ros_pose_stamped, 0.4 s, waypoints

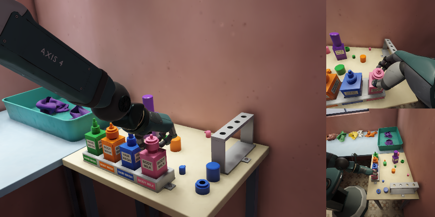R 509 78 918, 24 44 -86, 88 -47 0, 32, tips 14 22 125, 25 69 125, 6 69 124. Base. Camera 7 -395 1269, 71 61 -35, 63 -78 -7
pose: {position: {x: 0.5088, y: 0.0776, z: 0.9178}, orientation: {x: -0.829, y: -0.495, z: -0.226, w: 0.134}}
gripper: {position: 0.0316}
thumb: {thumb_x: 0.0143, thumb_y: 0.0225, thumb_z: 0.1246}
index: {index_x: 0.0246, index_y: 0.0693, index_z: 0.1250}
middle: {middle_x: 0.0059, middle_y: 0.0688, middle_z: 0.1238}
base: {forward: 0.0000, left: 0.0000, turn_left: 0.000}

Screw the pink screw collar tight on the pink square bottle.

pose: {position: {x: 0.5100, y: 0.0813, z: 0.9185}, orientation: {x: -0.650, y: -0.760, z: -0.002, w: -0.008}}
gripper: {position: 0.0374}
thumb: {thumb_x: 0.0144, thumb_y: 0.0209, thumb_z: 0.1245}
index: {index_x: 0.0245, index_y: 0.0730, index_z: 0.1252}
middle: {middle_x: 0.0059, middle_y: 0.0727, middle_z: 0.1238}
base: {forward: -0.0003, left: 0.0000, turn_left: 0.000}
